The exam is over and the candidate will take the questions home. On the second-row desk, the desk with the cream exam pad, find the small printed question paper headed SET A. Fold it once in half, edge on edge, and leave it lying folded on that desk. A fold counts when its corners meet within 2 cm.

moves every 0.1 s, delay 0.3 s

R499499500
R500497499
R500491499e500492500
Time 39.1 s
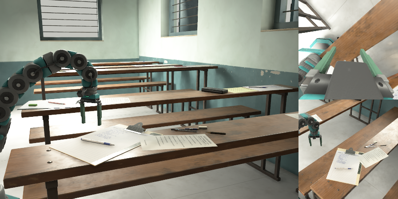C511 R429593562500600500592500461080e373527543

R499484500e499483500
R499477500e499479500
R499473500e501479500
R499476500e501480500
R499480499e500480500
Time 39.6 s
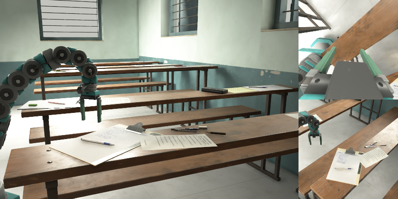C511 R429589562500600500592500460080e373524543

R500480499e500480500
R500479499e500480500
R499480500e500480500
R499480500e499480500
R499483500e499480499
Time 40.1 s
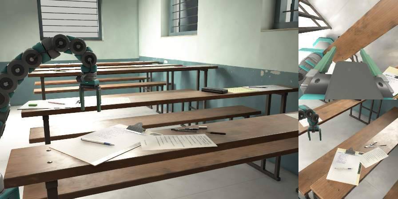C511 R429575562500600500592500461080e373512543

R499490499e499485499
hold
hold
hold
hold
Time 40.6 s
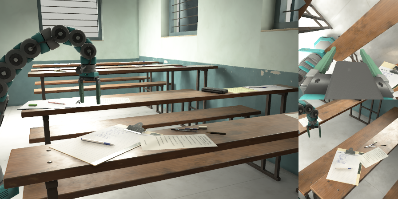C511 R429567562500600500592500460080e373502543

R506496494502505499470
R514492488504510498500
R520489483506514497500
R523488479507517496500
R527487476507520494500
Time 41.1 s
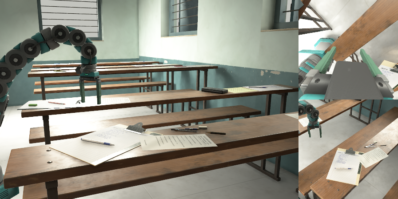C511 R431566560501600502590500456080e373502542

R531487474507522493500
R533487471507524493500
R535487469507526492500
R538488467507527490500
R541490465506528488500
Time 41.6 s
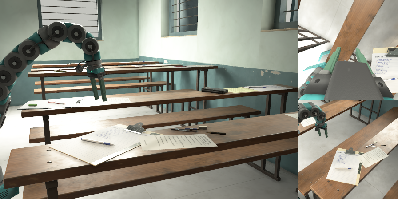C511 R446560546513598512567500426050e378502530

R541492465504529488500
R542493465503528488500
R542495464501527487500
R542497464500527487500
R541499466499526488500
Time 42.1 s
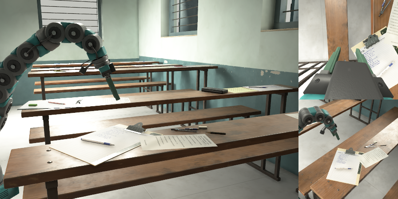C511 R467554526538592509520501402050e382504521

R540501467498524489500
R538504469497522489500
R534507471497520491500
R530506474497517492500
R528507478497514493500
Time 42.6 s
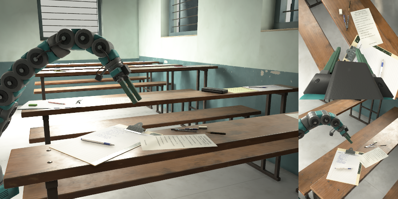C511 R490554506555582484472500404050e391510521

R522506482497511494500
R516507485497508496500
R509503492498505498500
hold
R499498500
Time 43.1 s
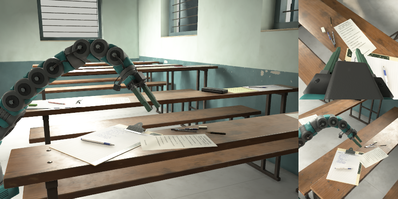C511 R505558492557574464446500416050e405520524

hold
hold
hold
R499498500
R498497500
hold
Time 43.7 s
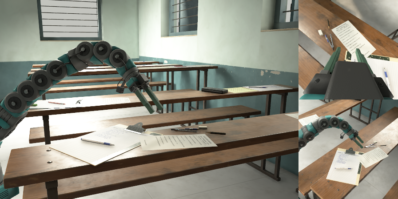C511 R506559491556573462444500417050e408523524

hold
hold
R506504495499502499500
R512510490499505497500
R517516488498507497500
R518517486497508497500
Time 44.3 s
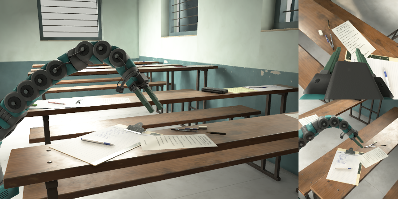C511 R506559491556573462444500417050e408522524

R519520486497508496500
R517520486498507496500
R514519488498506497500
R512516490497506497500
R509514493498505497500
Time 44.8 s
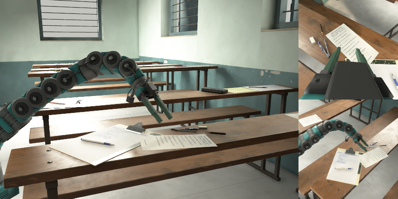C511 R515567484554569452434500425050e418533525

R506513495499503498500
hold
R499500499
hold
hold
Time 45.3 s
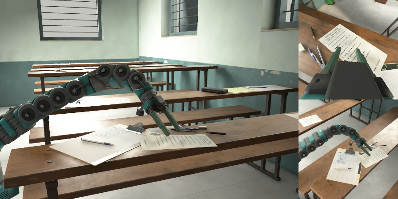C511 R521577479552564444427500432050e425543525

hold
R499501500
R499504500
R499505500
R499505500
R499505500
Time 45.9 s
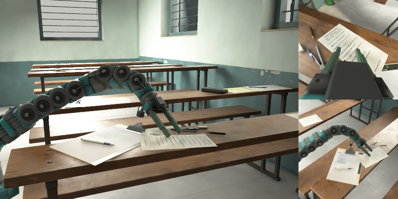C511 R521578479552564444427500432050e425543525

R499505500
R499506499
R499499500
hold
hold
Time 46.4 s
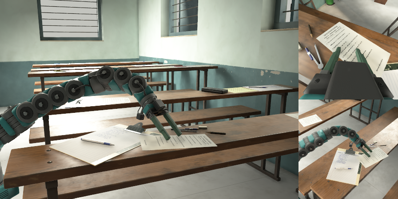C511 R521580479553564444427500432050e424542525

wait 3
R500501499
R499502498500499500500
R497502492500493501500
R496502485500487501500
R494502482501482500500
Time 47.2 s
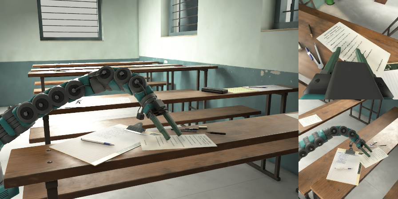C511 R521580479552564444427500432050e424543525

R494502485501478500500
R494502487500475500500
R496502489499474500500
R497502490500474499500
R498502493500473499500
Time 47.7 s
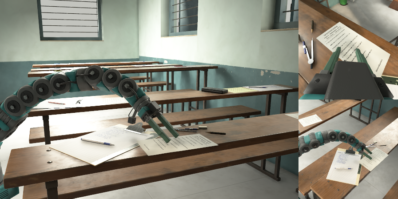C511 R519580473566564459447500415050e413533512

R498503495500473499500
R500503496500473499500
R501503497500474498500e514530475
R502502499500476498500e520528473
R502502499500479499500e523531473
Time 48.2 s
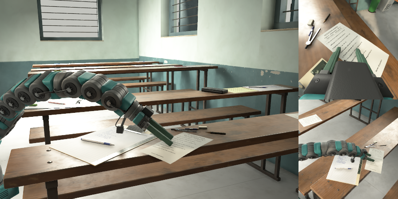C511 R518580468578562492489500401050e405536491

R503502501500482499500e525535472
R501502503500487499500
hold
hold
hold
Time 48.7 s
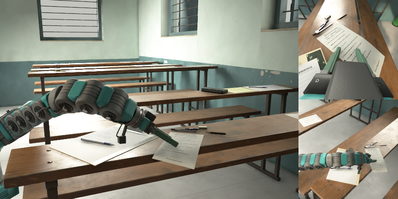C511 R519580466576559527534500406050e414552476

R499503502
R499502502500499501490
R498498501500500501490
R498492499500500501490
R497486497501501501500
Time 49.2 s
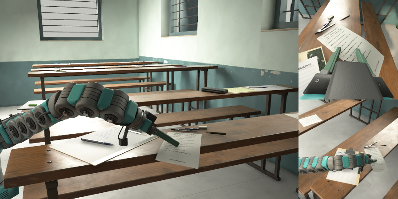C511 R519580467575558532539500408050e416555474

R496485495503502500500
R496484493504503500503
R495484491505504500500
R494485488508506501500
R494485487512508502500
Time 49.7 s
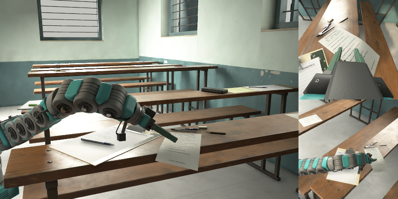C511 R518575465575558532537504407044e415554471

R493487482515511503500
R491488481518513504500
R489490479522515505500
R489493478524516505500
R488495477526517506500
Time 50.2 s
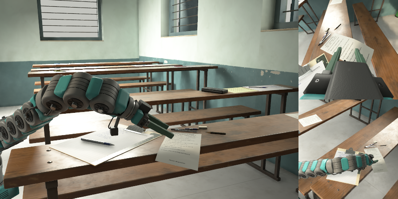C511 R515567456578554531521525405044e411550464

R488498477528518507500
R488499478529517507500
R488503480529516507500
R491508480527515506500
R494513483525513505500
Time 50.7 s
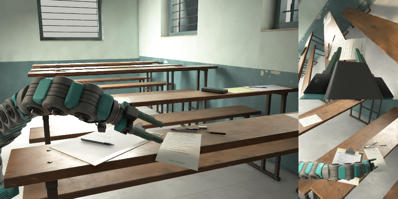C511 R508565443584546530488569429044e401545457

R498519487521510505500
R501522488517508503500
R505524493513506501500
R508525497510504501500
R511521502507502500500
